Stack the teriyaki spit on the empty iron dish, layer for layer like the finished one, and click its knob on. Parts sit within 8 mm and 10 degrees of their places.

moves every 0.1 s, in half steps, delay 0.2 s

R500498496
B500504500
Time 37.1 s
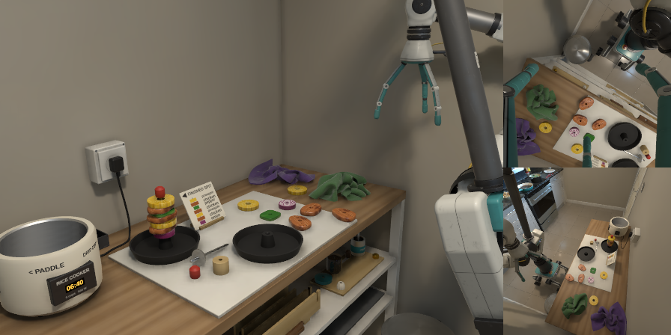C518 R612562557500600500436500423175t500404700i583548700m417548700e695521544

B501515500
R498496495 B502531500
B504546501
B504556501
B505561501
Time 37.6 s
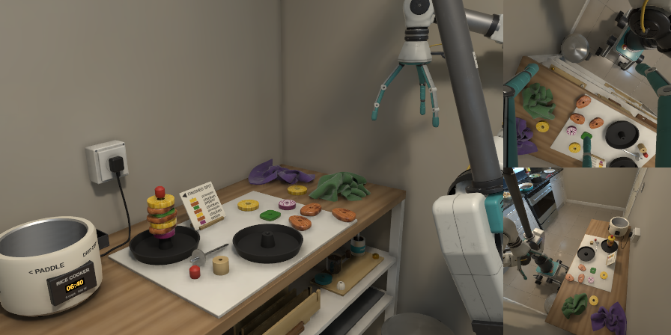C518 R608563553500600499436499423175t500404700i583548700m417548700e691521540

B505561501
B505556501
B503547501
B502536500
B502521500
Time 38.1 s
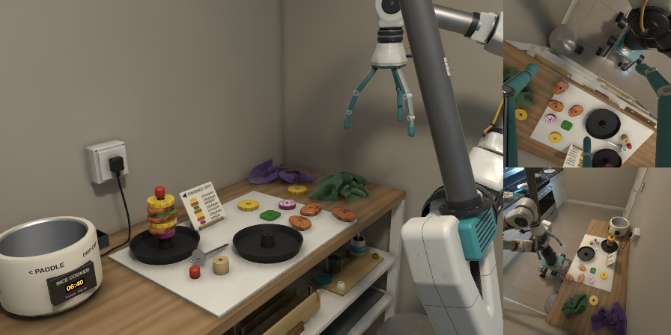C518 R584562528501600500437501422175t500404700i583548700m417548700e669520518

hold
hold
hold
hold
hold
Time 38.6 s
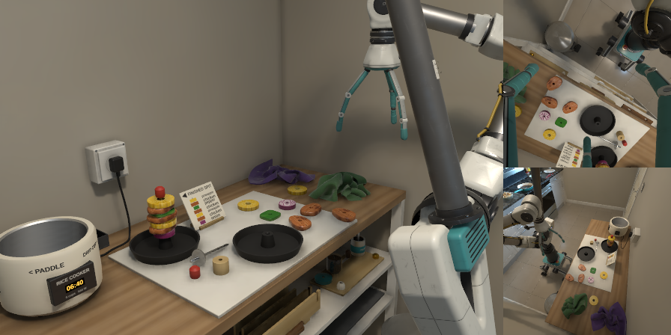C518 R579562524500600500437500423175t500404700i583548700m417548700e663522512

hold
hold
hold
hold
hold
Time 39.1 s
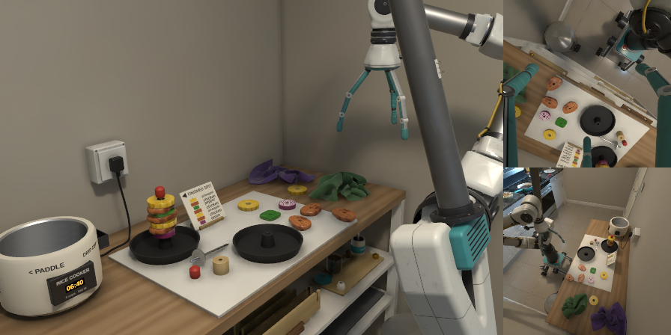C518 R580562524500600500437500422175t500404700i583548700m417548700e663521511

hold
R502498496
R505498498499502502500
R512498499497502505500
R517498502496504509500
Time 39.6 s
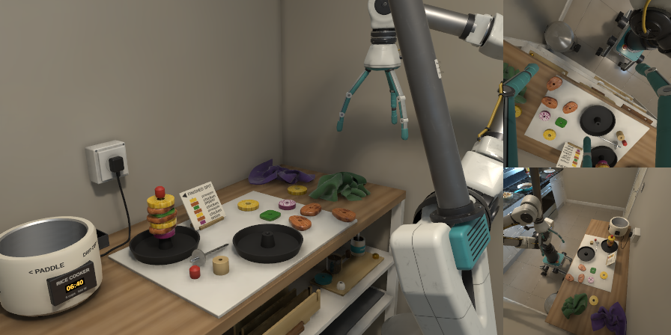C518 R580562524500600500437500423175t500404700i583548700m417548700e663521511

R523500503495504511500e536530509
R529502505494504513500e542538510
R533504505492504516500e548546511
R535506506490504520500e555556516
R537508507487504521500e559566521
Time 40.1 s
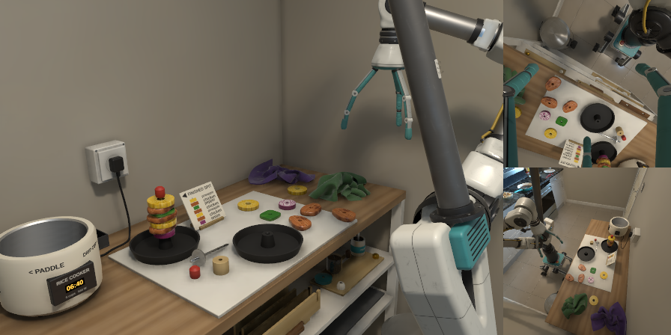C518 R583563525495600497435494424175t500404700i583548700m417548700e668525512

R538512505487504522500e560574523
R536516504484502523500e560584528
R534520504483500525500e557594533
R529522501481498529500e555602538
R523524498481494529500e547610544
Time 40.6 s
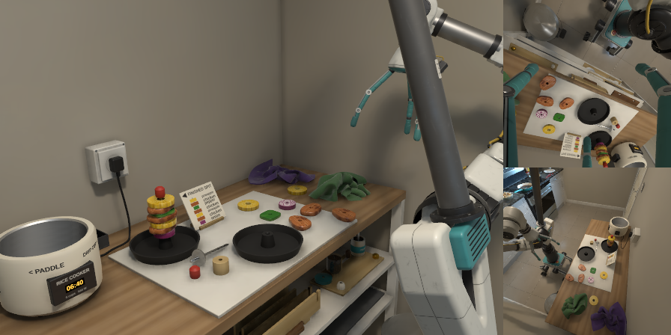C518 R589565526479597488435477427175t500404700i583548700m417548700e679537515

R517526493480492530500e538616550
R510526489479488528500
R499526484479484528500
R491526478480480526500e498620571
R482524473480476526500e484620577
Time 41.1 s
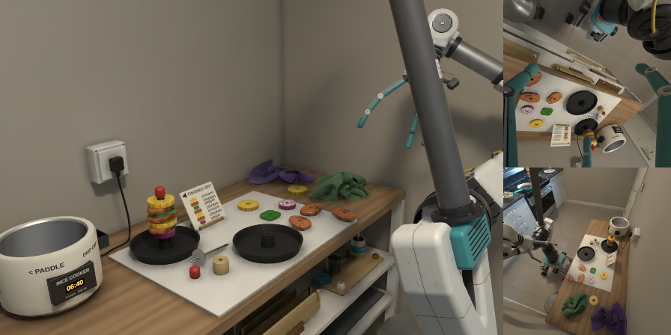C518 R592570525461588474446455429175t500404700i583548700m417548700e688558523

R475520465483472525500e469614581
R467516459485468521500e454602584
R461510449488464519500e440586584
R455506442492462516500e424568585
R454502435496460513500e416554579
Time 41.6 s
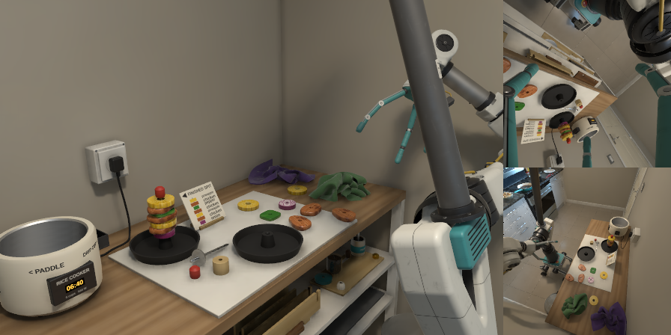C518 R589574520453577458465440429175t500404700i583548700m417548700e685579537

R456498427497460510500e410538573
R457494420501458507500
R458492419504458504500e393504567
R451492424506462501500e408476550
R439492438507470495500e412450537
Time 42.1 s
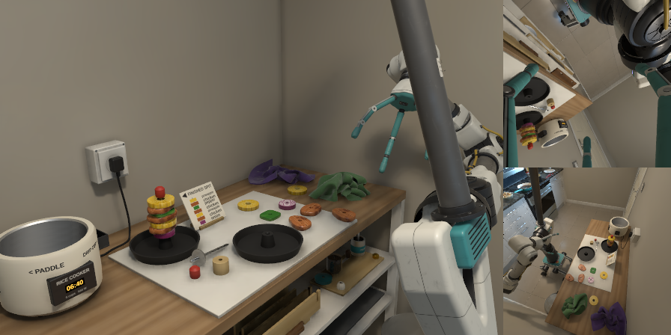C518 R580574505461572442492435425175t500404700i583548700m417548700e666591554

R417490456508482488500e397440536
R390492483510496480500e381430532
R368498505511508474500e378428524
R360504517514518471500e379422514
R358512521518524469500e389420503
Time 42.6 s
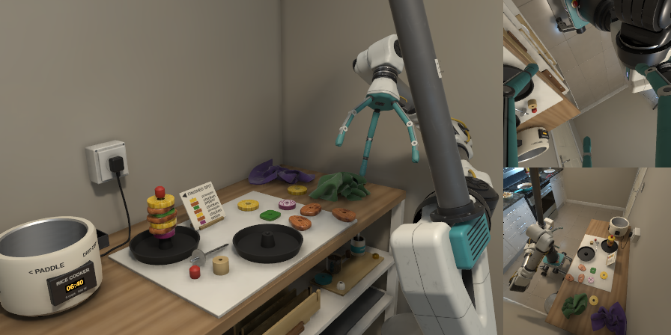C518 R569574496474576440501438421175t500404700i583548700m417548700e643583564

R364518522523528471500
R373522522525530472500
R384524522529532474500e422418477
R396522524529532477500e435416470
R409520526532530480500e448416465
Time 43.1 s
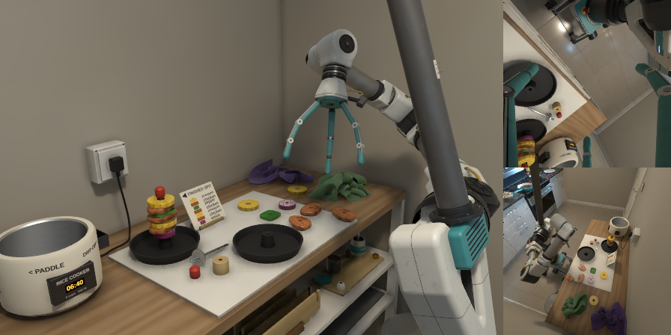C518 R540577502484588455475452416175t500404700i583548700m417548700e619567565

R422518526530528484500e450430466
R433516527529526487500e456440467
R445512526526524488500e465452471
R457508523522520491500e473458473
R468504520519518494500e479468479
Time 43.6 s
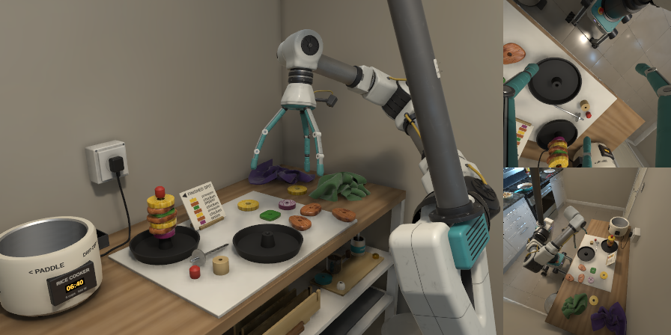C518 R523582509489596475454473416175t500404700i583548700m417548700e606552558

R477502515515514496500e486476484
R485500508e493488492
hold
hold
hold
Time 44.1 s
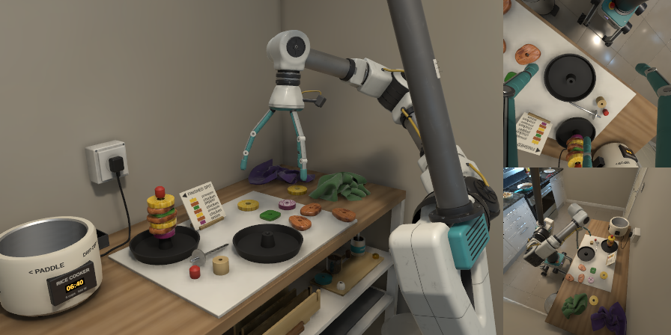C518 R518584513491599487444484418175t500404700i583548700m417548700e601544554

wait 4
R501496494
hold
hold
R500496496
hold
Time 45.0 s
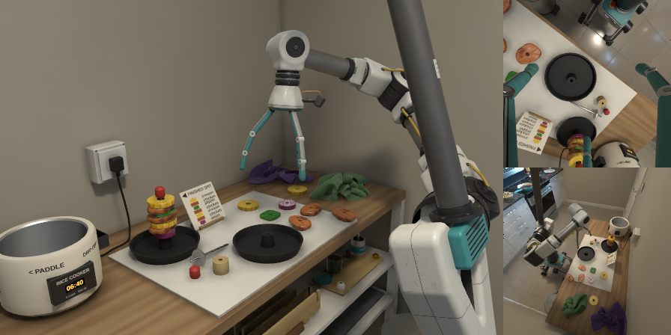C518 R518584513491599487444484419175t500404700i583548700m417548700e601544553

hold
R489504495t500504500i497498500m503498500
R478512491t500509500i492495500m508495500
R452528485t500512500i490494500m510494500
R428542479t500511500i490495500m510495500
R403558474t500511500i490495500m510495500
R388568473t500511500i490495500m510495500
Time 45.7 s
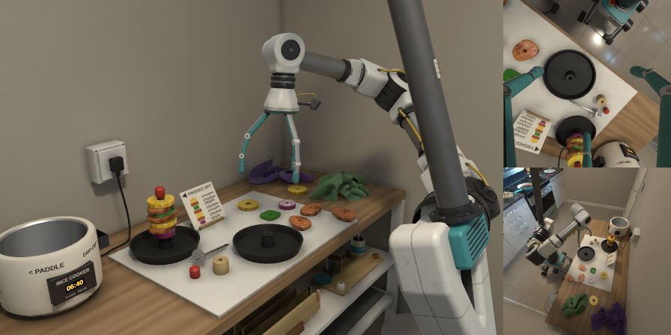C518 R513586512491599487444484418157t500415700i574542700m426542700e599544553

R380574471t500511500i491494500m509494500
R377574470t500511500i491494500m509494500
R377574470t500511500i491494500m509494500
R377576470t500511500i490495500m510495500
R379578469t500511500i490495500m510495500
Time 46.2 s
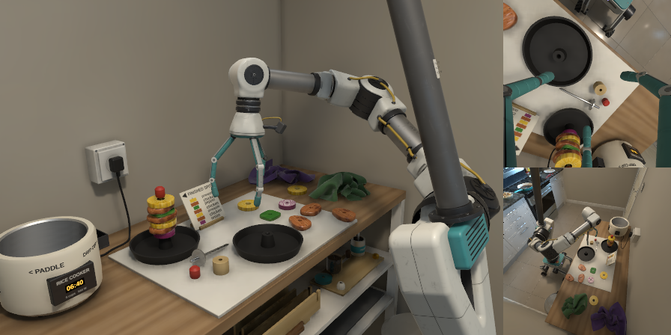C518 R494598508492599487444484418126t500431700i560535700m440535700e581547549

R383582471t500511500i490494500m510494500
R399586474t500511500i490494500m510494500e414540462
R419588479t500512500i490494500m510494500e432542471
R445574486t500512500i490494500m510494500e449538481
R465554489t500512500i490494500m510494500
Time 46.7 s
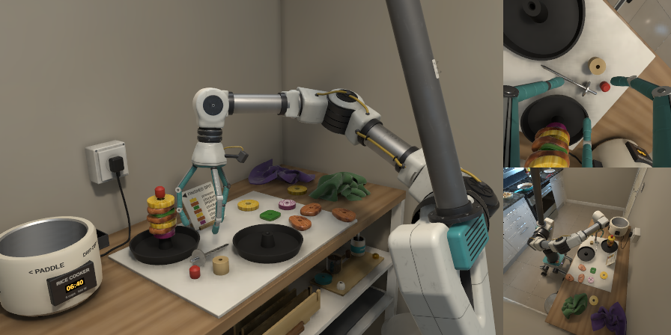C518 R469616502492599487444485418086t500451700i543525700m457525700e560554541

R483532494t500512500i489494500m511494500
Rt500512500i489494500m511494500
Rt500513500i489494500m511494500
Rt500512500i489494500m511494500
Rt500506498i493496498m507496498
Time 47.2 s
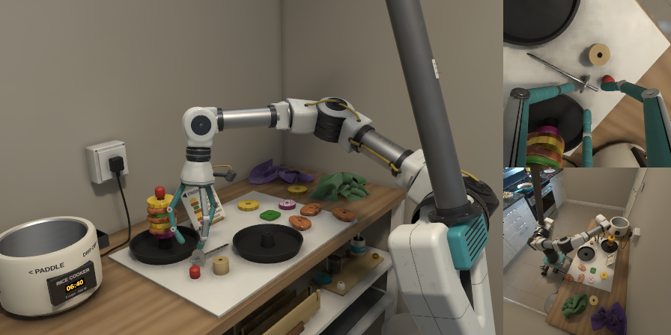C518 R463625501491599487444484418052t500469700i529517700m471517700e554559538

Rt500517494i478487492m522487492
R502500496t500501500i498498500m502498500
R504504496t500508499i491494498m509494498
R506512496501498498500t500492503i509505504m491505504
R509522496
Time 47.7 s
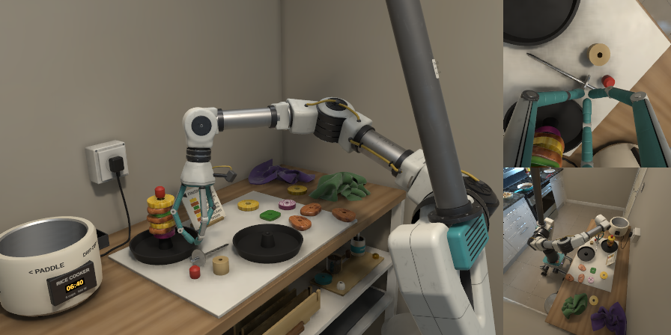C518 R463625501491599487444484418007t500488696i508504695m492504695e554559539

R507530495
R505532494500498500500
R501526494t500502500i498499500m502499500
R500516496t500504500i496498500m504498500
hold
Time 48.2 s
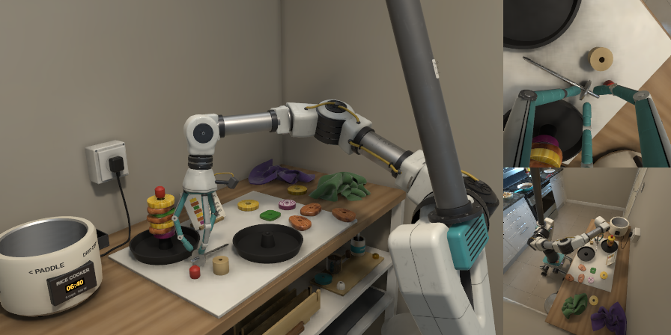C518 R464630500492599487445485418025t500481699i516509699m484509699e554561540

Rt500504500i496498500m504498500
Rt500504500i496498500m504498500
Rt500504500i496498500m504498500
Rt500504500i496498500m504498500
Rt500504500i496498500m504498500
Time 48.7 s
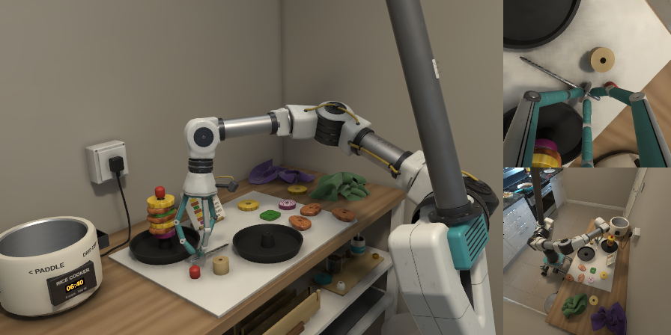C518 R464632500492599487445484418012t500487699i510506699m490506699e554562540

Rt500504500i496498500m504498500
Rt500499500i496498500m504498500
Ri496497500m504497500
Rt500502499i498498499m502498499
Rt500508498i493495496m507495496
Rt500513496i487493493m513492493
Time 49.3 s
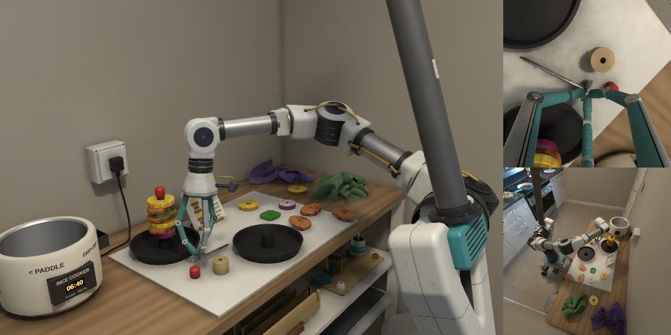C518 R464632500492599487445484418003t500489699i505503700m495503700e554562540

Rt500513496i485492493m515491493
R501486498
R501474498502498501500
R501456498503484504500
R504444497504468504500
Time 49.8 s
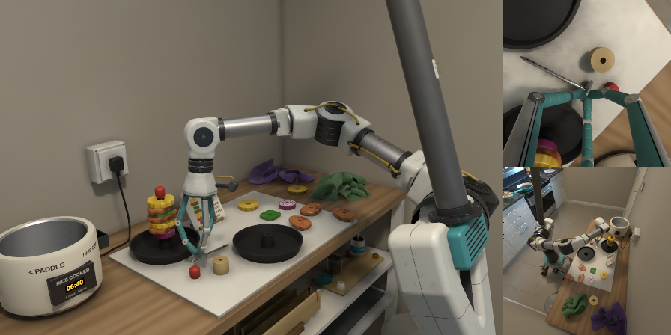C518 R464632500492599487445484418000t500492699i504503699m496503699e554562540

R508440502505442507500
R515444505506422510500t500512495
R524454510508406511500
R531464513509400513500
R538474519509398513500
